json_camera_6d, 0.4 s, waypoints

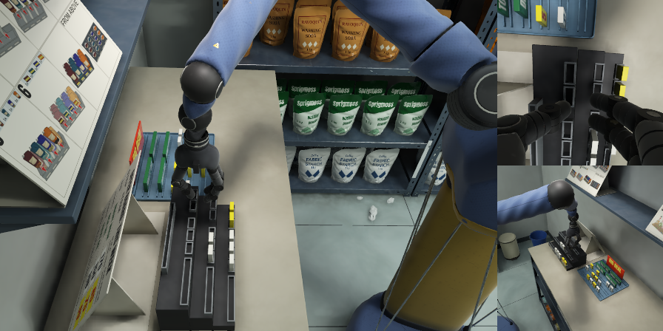R -134 73 1145, -5 72 69, 100 2 5, 23, tips 0 -23 177, 15 22 178, -15 22 179. Base. Camera 1037, 5 -71 -70
{"arm": {"position": [-0.134, 0.073, 1.145], "rotation": [-0.026, -0.695, 0.718, 0.999, 0.016, 0.051], "gripper": 0.023, "thumb": [0.000, -0.023, 0.177], "index": [0.015, 0.022, 0.178], "middle": [-0.015, 0.022, 0.179]}, "base": [0.000, 0.000, 0.000]}

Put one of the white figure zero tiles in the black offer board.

{"arm": {"position": [-0.177, 0.008, 1.239], "rotation": [-0.017, -0.704, 0.710, 0.999, 0.020, 0.044], "gripper": 0.023, "thumb": [0.000, -0.023, 0.177], "index": [0.015, 0.022, 0.178], "middle": [-0.015, 0.022, 0.178]}, "base": [0.000, 0.000, 0.000]}
